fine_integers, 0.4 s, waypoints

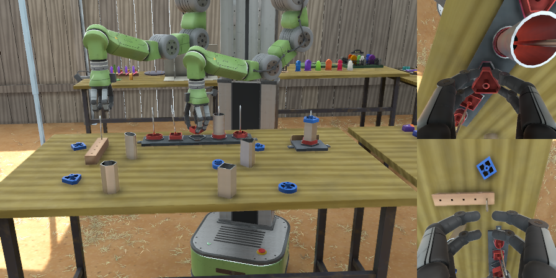R 519 -392 137, 0 0 -100, -94 -33 0, 17, tips 19 -17 130, 18 17 131, -18 17 131, -18 -17 131. L 363 -94 57, 0 0 -100, 66 75 0, 17, tips 19 16 146, 18 -18 146, -18 -31 146, -18 29 146. Base. Camera 1731 385 478, -91 -29 -31, -30 95 -2
51857,-39150,13737,-25571,18201,17,1739,1892,-1677,13029,1842,1663,13057,-1842,1678,13081,-1842,-1695,13114,36253,-9372,5658,10993,29403,33,1747,1877,1574,14596,1842,-1773,14610,-1842,-3095,14621,-1842,2949,14569,0,0,0

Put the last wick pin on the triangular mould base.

51660,-39120,11589,-25408,18081,200,1786,1891,-1670,13030,1842,1673,13050,-1842,1688,13074,-1842,-1706,13107,36103,-9179,4058,11250,29296,-89,233,1816,55,13983,1942,376,13687,-1742,-946,13993,-1742,843,13962,-4,0,0
